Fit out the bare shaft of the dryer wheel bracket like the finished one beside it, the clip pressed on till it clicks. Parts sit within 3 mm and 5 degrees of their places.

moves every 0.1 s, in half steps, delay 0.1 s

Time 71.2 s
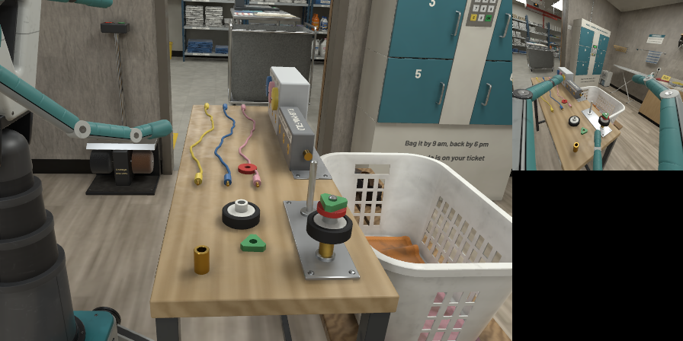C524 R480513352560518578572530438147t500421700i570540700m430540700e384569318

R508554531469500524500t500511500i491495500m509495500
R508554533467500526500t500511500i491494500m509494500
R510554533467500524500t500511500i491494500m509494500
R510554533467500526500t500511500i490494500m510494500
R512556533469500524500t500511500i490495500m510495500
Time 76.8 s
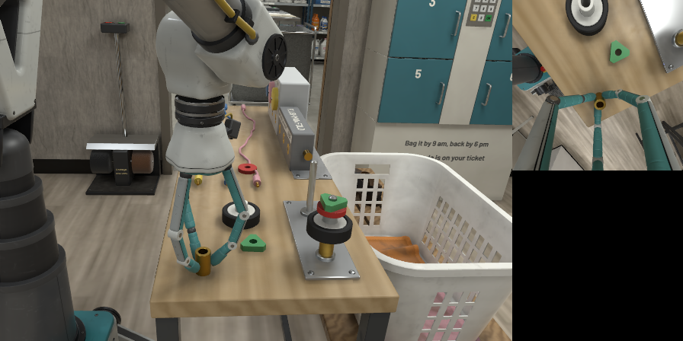C524 R487589374500600500556500417016t500490699i514508699m486508699e452465308

Rt500510497i485494495
hold
R498488498
R498468498
R498436498
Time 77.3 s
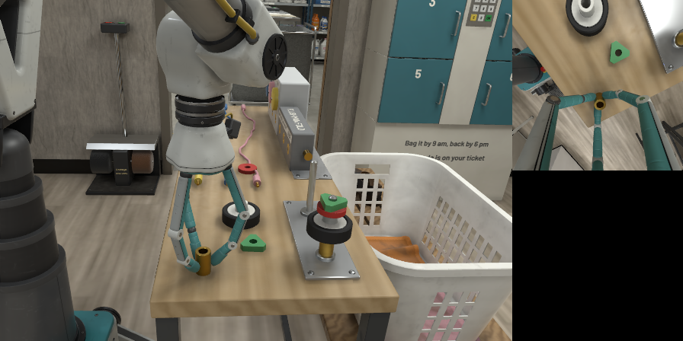C524 R487588374500600500556500417016t500490699i514509699m486508699e451464308

R496404498
R496380498i484493494m517491493
R498366498t500512495i482491493m519490492e448470484
R498362498t500513495i480490492m521489491
R498366498t500514495i479490492m522488491
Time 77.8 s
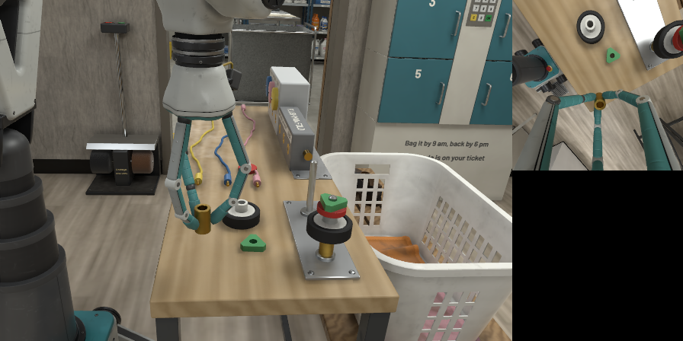C524 R487569374500600500556500417016t500490699i514509699m486508699e442459305

R498384498m522488490
R496412498t500513495
R498446498
R498474496
hold
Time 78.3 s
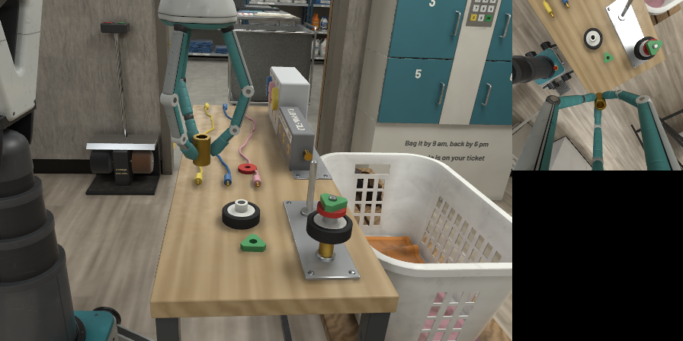C524 R487546374500600500556500417015t500491698i514509699m486509699e433454303

hold
hold
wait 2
Ri478491492m522489491e509488511
Re505466522
R498500500e498444534
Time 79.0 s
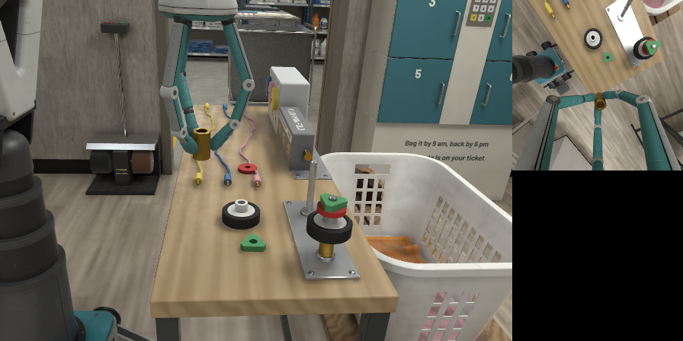C524 R487545374500600500556500417015t500491698i514509699m486509699e433452304

Re493428545
Re492426551
Re492426555
R498498496504500498500t500512496i478490491e489446540
R498500496509500495500
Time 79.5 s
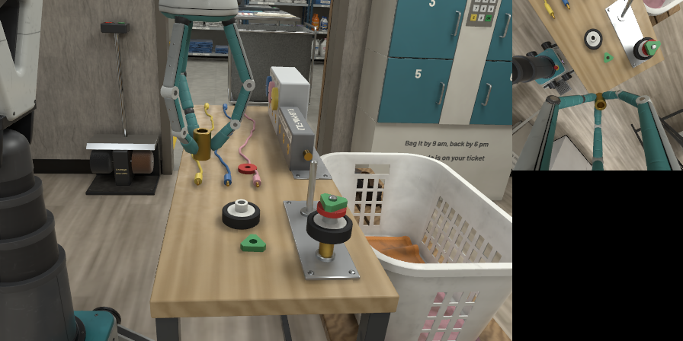C524 R487545375500600500556500417015t500491698i513509699m486509699e430440311

R500500496517500488500
R499502494526500483500m523490490
R501502494534500478500
R499502494538500477500
R500502496537500475500
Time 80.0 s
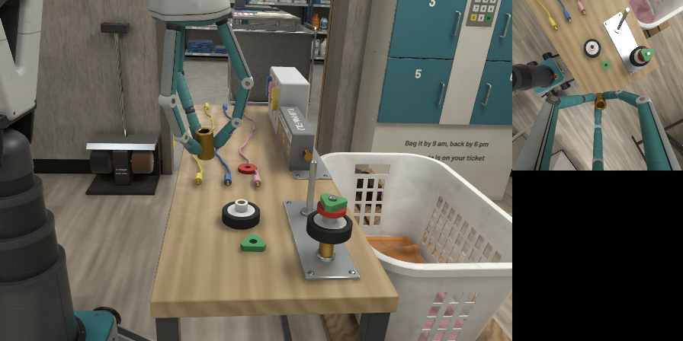C524 R488545375509599513556506418015t500491698i514509699m486509699e420445304

R500504498536500478500e437636427
R500504498532500478500e443626446
R498504500530500480500e444592466
R498504502526500483500
R496504502526500483500
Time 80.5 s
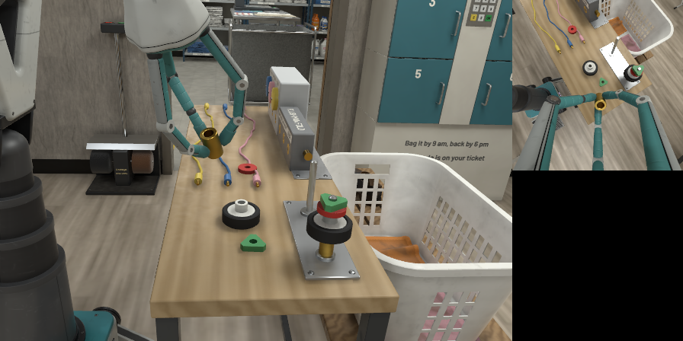C524 R490545377526588540559519421015t500491698i514509699m486509699e402474288

R496506500528500483500
R500506502532500480500
R513506509526500483500
R525506523
R533506538500498500500t500511496i477491491e582592480
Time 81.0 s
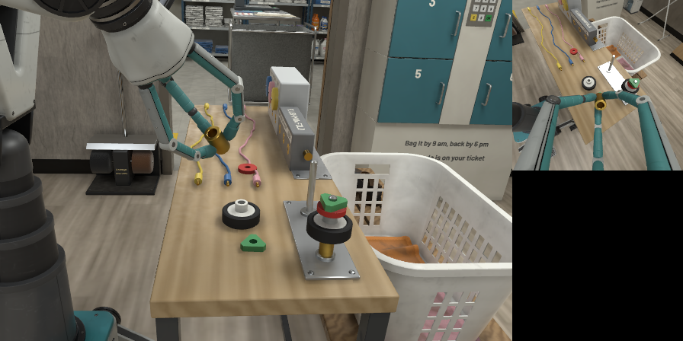C524 R492545379536574557562527426015t500491698i513509699m486509699e392476288

R537506544487498510500e627648483
R541502541479500513500e652698494
R549502539476504515500e682714525
R556500544474504515500e707692564
R559500555470504518500e723644594
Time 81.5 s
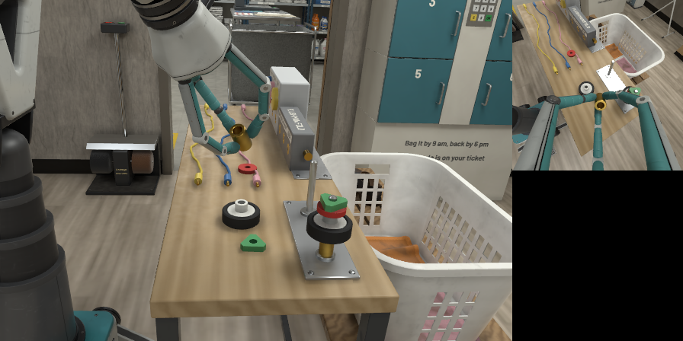C524 R500546388530581550561524424015t500491698i513509699m486509699e422510289

R567500569464502520500
R570502578460500523500
R572502584458498523500
R574504584458498523500e673462647
R574504582458500523500t500510497m524490490e646430642
